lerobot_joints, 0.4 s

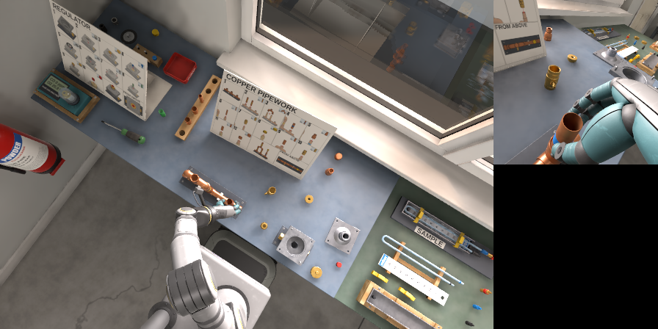R joints -50 28 5 130 116 -52 9, 351 178 101, 39 14 -91, 32 -95 -1, 32, tips 13 17 105, 18 62 105, 3 62 105. Torso joints 574. Base. Camera 315 102 1176, 17 9 -98, 53 -85 2
{"j1.pos": -50.0, "j2.pos": 27.9, "j3.pos": 5.3, "j4.pos": 129.6, "j5.pos": 115.9, "j6.pos": -52.1, "j7.pos": 9.1, "grip.pos": 40, "thumb_x.pos": 12.5, "thumb_y.pos": 17.2, "thumb_z.pos": 104.6, "index_x.pos": 17.7, "index_y.pos": 61.9, "index_z.pos": 105.2, "middle_x.pos": 3.2, "middle_y.pos": 61.9, "middle_z.pos": 105.0, "t1.pos": 574.0, "forward.pos": 0.0, "left.pos": 0.0, "turn_left.pos": 0.0}

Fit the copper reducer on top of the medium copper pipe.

{"j1.pos": -45.4, "j2.pos": 15.1, "j3.pos": 4.3, "j4.pos": 135.7, "j5.pos": 115.7, "j6.pos": -50.9, "j7.pos": -1.4, "grip.pos": 45, "thumb_x.pos": 12.5, "thumb_y.pos": 14.8, "thumb_z.pos": 104.8, "index_x.pos": 17.4, "index_y.pos": 63.7, "index_z.pos": 105.0, "middle_x.pos": 3.2, "middle_y.pos": 64.0, "middle_z.pos": 104.7, "t1.pos": 574.0, "forward.pos": 0.0, "left.pos": 0.0, "turn_left.pos": 0.0}
